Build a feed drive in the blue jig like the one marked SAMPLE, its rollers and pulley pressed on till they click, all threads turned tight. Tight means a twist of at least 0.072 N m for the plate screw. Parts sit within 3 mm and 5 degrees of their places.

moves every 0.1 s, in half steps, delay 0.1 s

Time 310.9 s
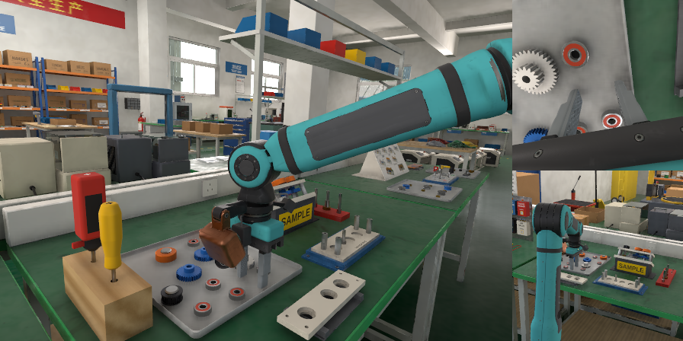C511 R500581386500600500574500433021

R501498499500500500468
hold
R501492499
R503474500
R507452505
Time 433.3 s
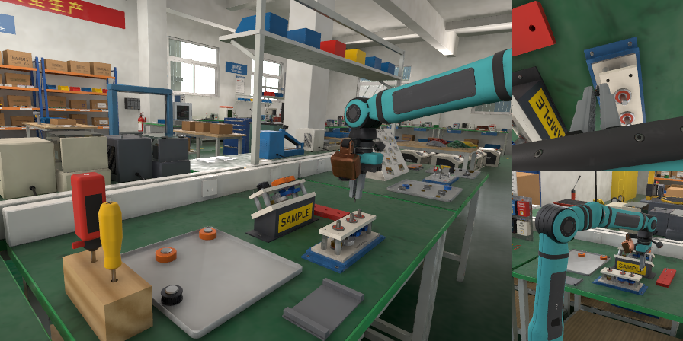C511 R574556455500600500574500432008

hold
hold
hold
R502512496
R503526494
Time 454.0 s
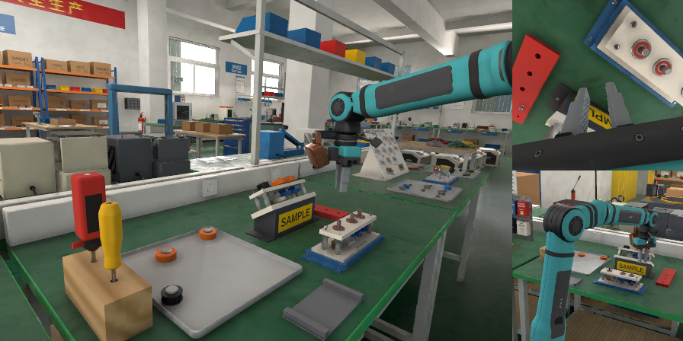C511 R564552466500600499505499400023

R487496586502542500500
R479496587502542500500
R471498586502542500500
R464504585502542500500
R457514584500544500500
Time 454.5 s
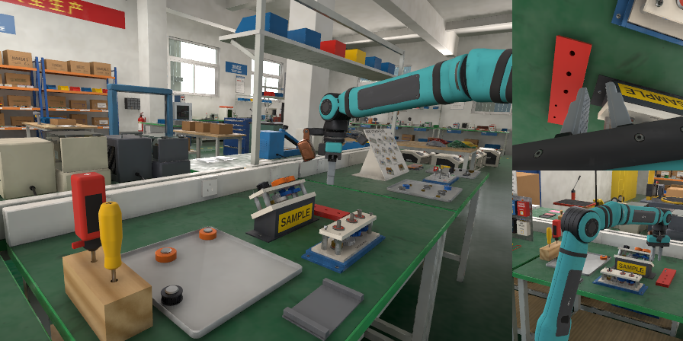C511 R558552489500600500467500406023

R451530585500544500500
R445544585500542500500
R447558575502536499500
R451564562503530501500
R467558537503520501500
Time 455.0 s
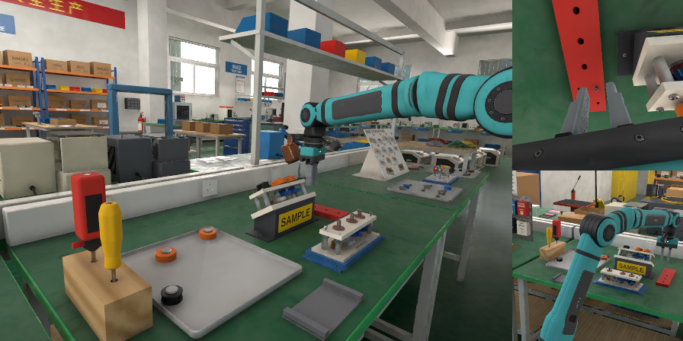C511 R546564507500600500439500421023

R485546517501510502500
R496524501
R500508497
R500500497
hold
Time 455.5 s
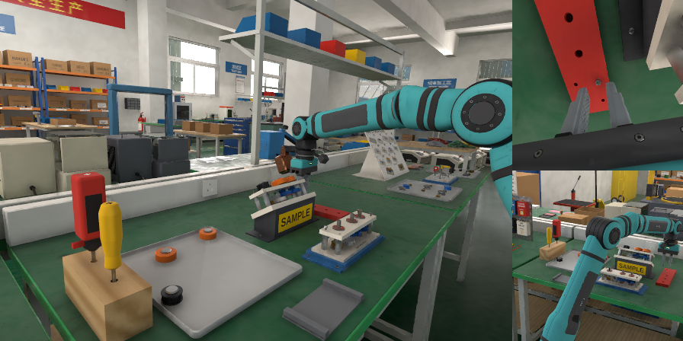C511 R544570510500600500436500423023

hold
R500512497
R500524497
R500534497
R500530497
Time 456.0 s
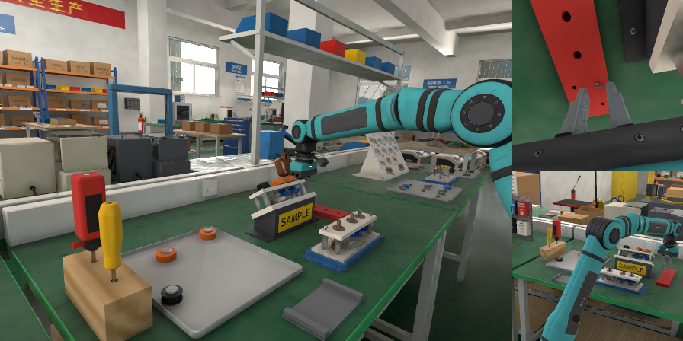C511 R544574510500600500436500423023

R500522497
R502512499
R502504499
hold
R500496497500500500477
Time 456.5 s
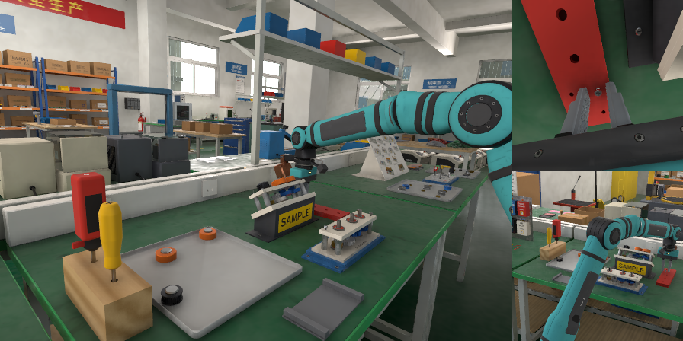C511 R544578510500600500436500423023

hold
hold
hold
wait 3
R503484497
R503466497
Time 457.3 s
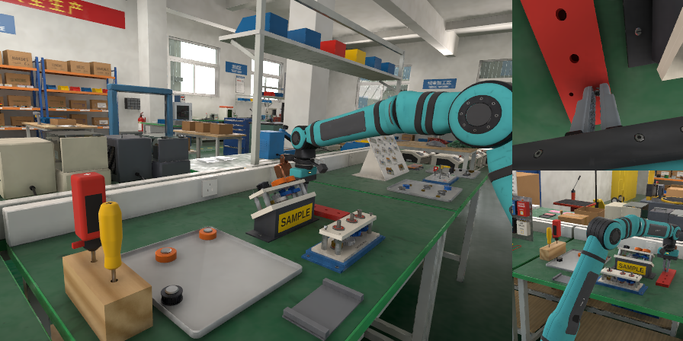C511 R544578510500600500436500423008

R502438499
R502420496
R511412485500494500500
R526416468500488500500
R545432445500474500500
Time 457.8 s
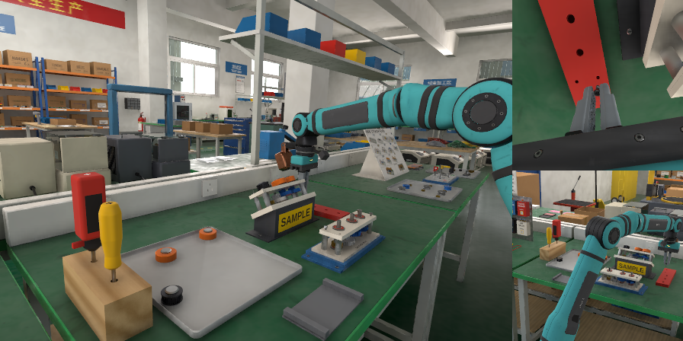C511 R546561508500600500439500421008

R562448424500464500500
R568464410500458500500
R563472405500456500500
R555482403500456500500
R547486403499456498500
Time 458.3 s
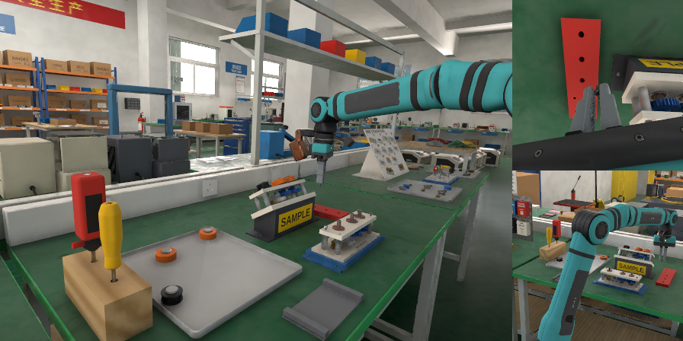C511 R558554490500600500463500407008

R542488403499456498500
R533488402500456500500
R525488401500456500500
R518488401498456500500
R509488401498456500500
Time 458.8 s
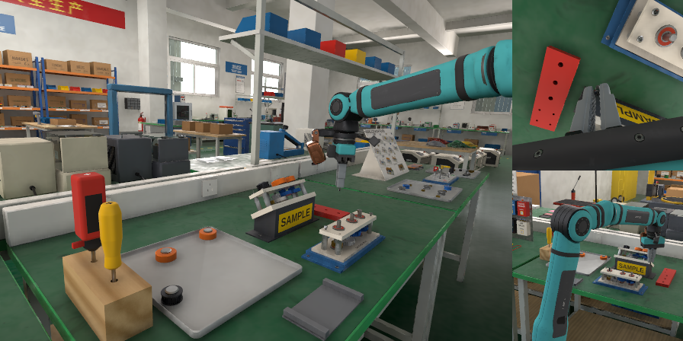C511 R566552468500600501499501400008

R502490400498456500500
R496490399500456500500
R487492398500456500500
R480494398500456500500
R472496398498456499500
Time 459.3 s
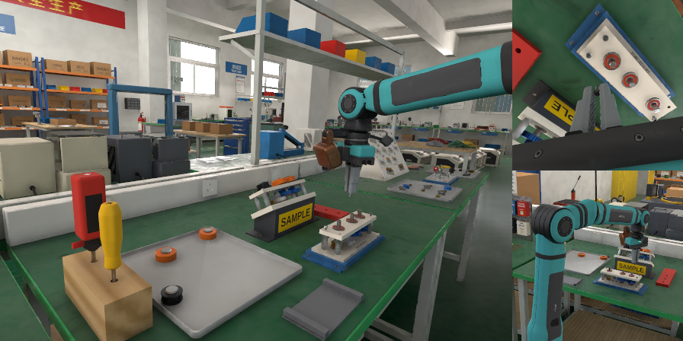C511 R565550443500600501537501407008

R464498397497456501500
R456502398497456501500
R450512399499456502500
R449524405499458502500
R457530425499468502500
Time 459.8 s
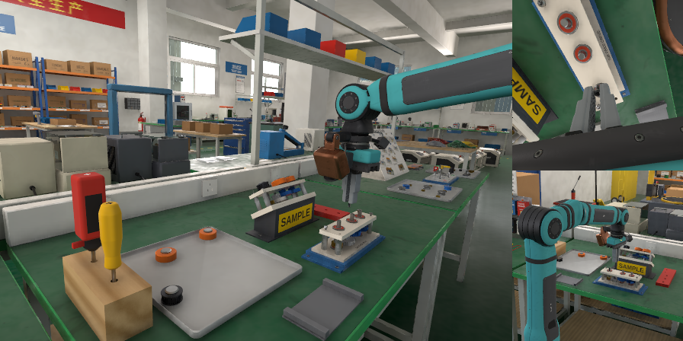C511 R556552422500600500565500424008

R469528450499480501500
R483516474499490501500
R493506490
hold
hold
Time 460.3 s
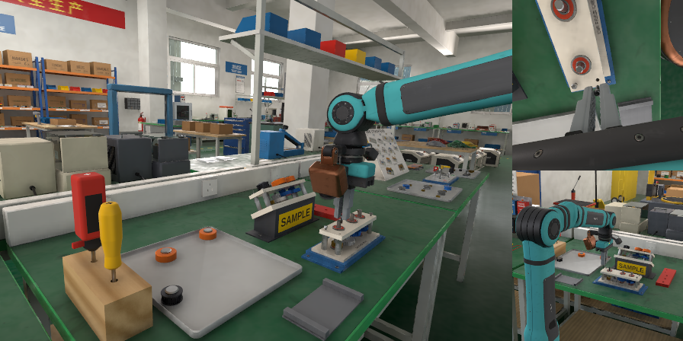C511 R551556413500600500574500433008

R500514497
R499530496
R500536497
R500528500
R501518499
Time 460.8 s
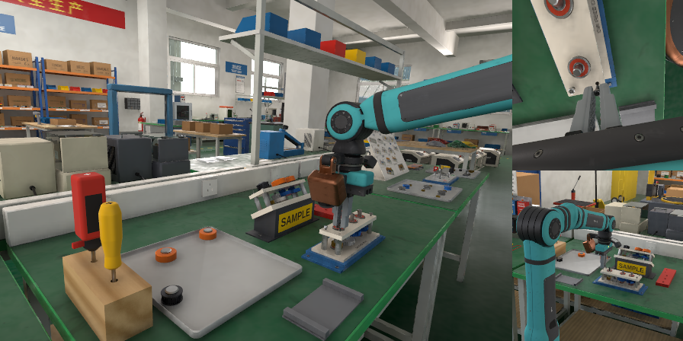C511 R550563413500600500574500433008

R501514499
R501512499
R501512499
hold
R501502499
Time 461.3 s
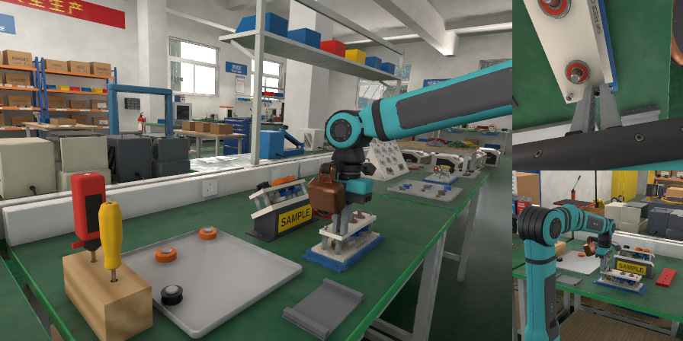C511 R550565413500600500574500433008

hold
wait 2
R501498499500500500510
R501498499500500500509
R501494499
R501474499
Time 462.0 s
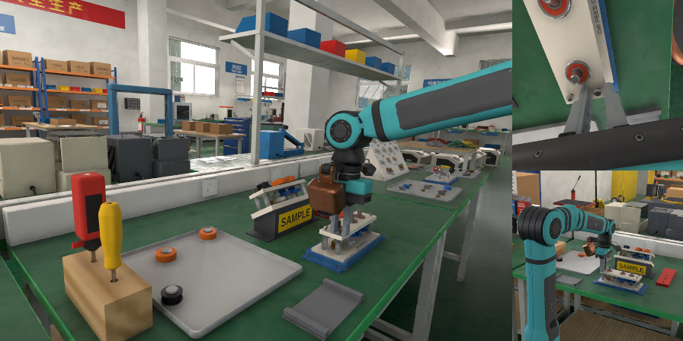C511 R550565413500600500574500433017

R499452499500500500521
R490438501
R474438507
R444458518
R418482528
